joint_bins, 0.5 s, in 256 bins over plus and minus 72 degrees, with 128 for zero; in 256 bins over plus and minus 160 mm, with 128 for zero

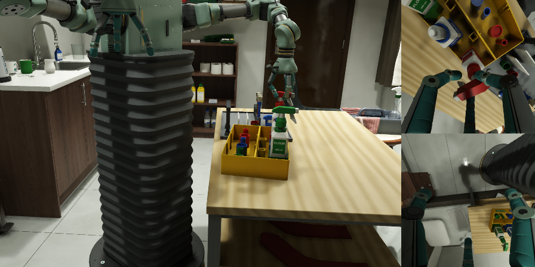R joints 112 71 -82 125 -120 140 95, 340 -345 437, 0 0 -100, 0 100 0, 142, tips 0 -82 147, 71 41 147, -71 41 147. L joints 105 54 -120 106 -111 83 -135, 474 321 231, 1 1 -100, -94 -34 -1, 39, tips 0 23 145, 19 -11 146, -35 -14 146. Torso joints 491. Base. Camera 1130 -933 525, -62 72 -31, 75 66 1

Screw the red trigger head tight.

128 128 128 128 128 128 128 255 128 128 128 128 128 128 128 128 128 124 129 134 127 125 133 179 101 128 129 128 128 128 128 129 127 128 128 128 128 128
